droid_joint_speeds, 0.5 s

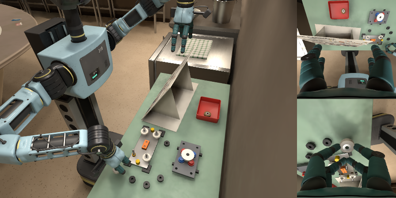R joints 101 91 -110 126 92 -73 -133, 369 -316 59, 6 20 -98, -97 24 -1, 28, tips 19 -21 131, 19 24 131, -19 7 126, -19 -5 126. L joints 126 14 -91 57 -63 115 -42, 491 87 402, 0 0 -100, 0 -100 0, 112, tips 19 66 131, 19 -66 131, -19 -66 131, -19 66 131. Torso joints 655. Base. Camera 640 -609 729, -30 68 -67, 93 37 -5

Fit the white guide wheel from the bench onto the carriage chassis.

[0.05, -0.57, -0.07, -0.01, 0.00, 0.16, 0.42, 0.88, 0.000, 0.000, 0.000, 0.000, 0.000, 0.000, 0.000, 0.000, 0.000, 0.000, 0.000, 0.000, 0.00, 0.00, 0.00, 0.00, 0.00, 0.00, 0.00, 0.00, 0.000, 0.000, 0.000, 0.000, 0.000, 0.000, 0.000, 0.000, 0.000, 0.000, 0.000, 0.000, -0.002, 0.000, 0.000, 0.000]
